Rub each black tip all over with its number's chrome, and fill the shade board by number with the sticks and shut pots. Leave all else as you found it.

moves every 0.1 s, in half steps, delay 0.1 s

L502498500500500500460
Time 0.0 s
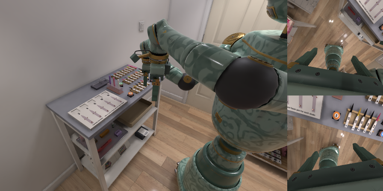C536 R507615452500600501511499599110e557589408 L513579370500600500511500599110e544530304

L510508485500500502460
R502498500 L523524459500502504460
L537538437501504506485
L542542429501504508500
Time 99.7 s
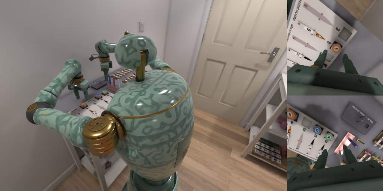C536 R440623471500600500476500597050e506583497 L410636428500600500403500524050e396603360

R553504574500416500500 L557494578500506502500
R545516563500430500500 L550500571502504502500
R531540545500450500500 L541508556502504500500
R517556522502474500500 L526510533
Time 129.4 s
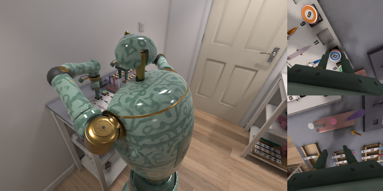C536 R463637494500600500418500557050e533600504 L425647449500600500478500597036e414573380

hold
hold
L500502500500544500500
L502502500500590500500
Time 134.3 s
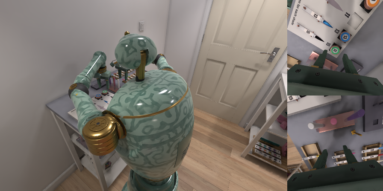C536 R463637494500600500418500557050e533600504 L434637461500600500403501524050e423600391

hold
L500520500500500500497
L500538502
L502538502
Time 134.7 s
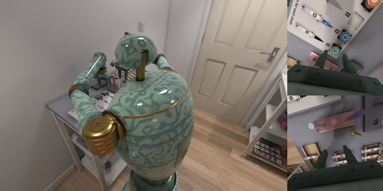C536 R464637494500600500418500557050e533600504 L434640461501600500403501524047e423601391

L502528500
L502524498
L500520498
L500512500
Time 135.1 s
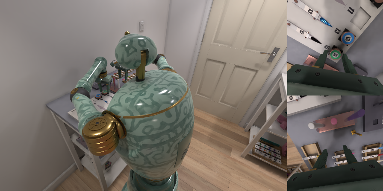C536 R464637494500600500418500557050e533600504 L434647461501600500403501524047e423606391

hold
hold
L502498498500500502475
hold
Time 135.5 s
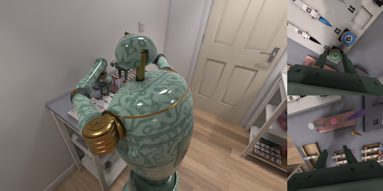C536 R464637494500600500418500557050e533600504 L434648461500600500403500524047e424607391

hold
hold
L500498500500492498500
L500498500500454500500
L502498500500416500500
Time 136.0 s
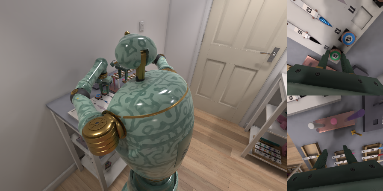C536 R463637494500600500418500557050e533600504 L434648461500600500402500522036e424607391

L502498500502396500500
L502498500500392500500
L502498500500392500500
L502498498500392500500
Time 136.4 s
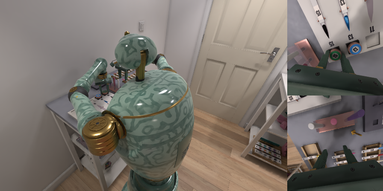C536 R463637494500600500418500557050e533600504 L433648461500600500411500454036e422603391

L502500498500394500500
L502500500500392500500
L502500500500392500500
L502500500500394500500
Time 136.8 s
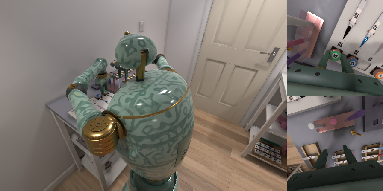C536 R463637494500600500418500557050e533600504 L433648461500600500472500404036e421599390

L502500500500392500500e500472500
L502500500500392500500
L502500502500392500500
L502500502500394500500
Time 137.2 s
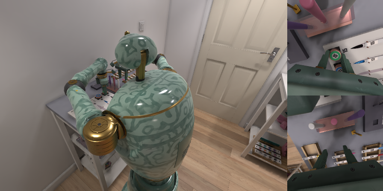C536 R463637494500600500418500557050e533600504 L433648461500600500541500409036e421593390

L502500502500394500500
L502500502500392500500
L500500502500392500500e506474499
L500502502502392500500
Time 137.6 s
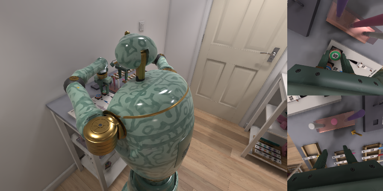C536 R463637494500600500418500557050e533600504 L434647461500600500597500475036e422589390

L500502502500394500500
L500500502500392500500
L500502502500392500500e500502498
L500502500500392500500
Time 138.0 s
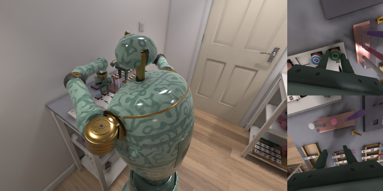C536 R464637494500600500418500557050e533600504 L434647461500600500585500553036e423584390

L500502500500392500500e500502502
L500502500500394500500e498504500
L500502500500394500500
L500502500500402500500
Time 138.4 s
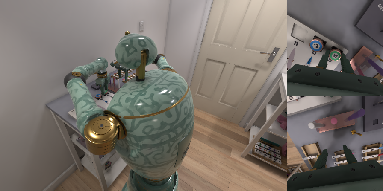C536 R464637494500600500418500557050e533600504 L434647461500600500519500598036e423584390

L500502498500438502500
hold
hold
hold
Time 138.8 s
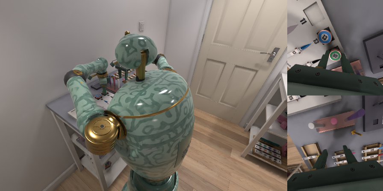C536 R464637494500600500418500557050e533600504 L434647461500600500472500596036e424581390

R500466498 L500480498
R496434498500500500478 L497462494
R473428491 L483464474
R448444482 L466480450
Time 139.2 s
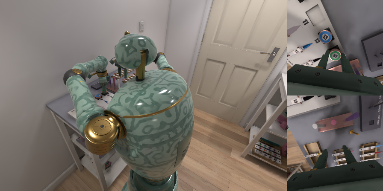C536 R463631494500600500418500557033e532596504 L433643461500600500472500596036e424579390

R421470477 L452488431500500498500
R410492474 L449488423
R417502475 L449486421
R433502479 L447488422
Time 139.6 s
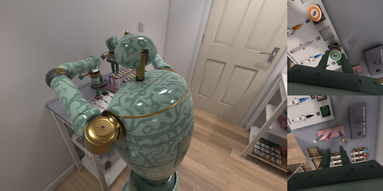C536 R448623490500600500418500557028e516590501 L424640448500600501472499596036e411574377

R462502488 L447488422
L449488421
R500500498 L456488433e466498435
L464490448
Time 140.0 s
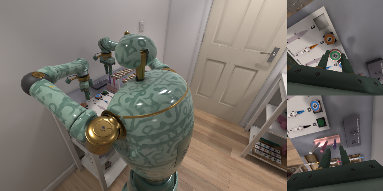C536 R439624487500600500418500557028e507590498 L413638432500600501472499596036e401570361

L478496468
hold
hold
hold
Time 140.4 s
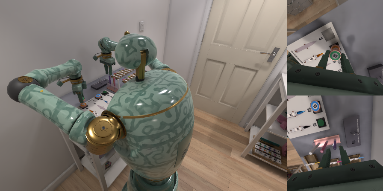C536 R438624487500600500418500557028e507590498 L408637424500600500472500596036e398570353

R502528500500500500497 L500498500
R504560500e504550504
R502576502e504562502
R502574500e504556500
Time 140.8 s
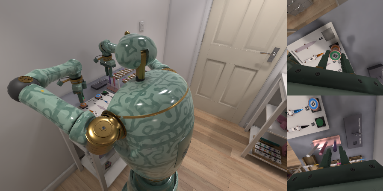C536 R439630487500600500418500557025e507595499 L408636424500600500473500596036e398570353

R502554498
R502534498
R500514500
hold
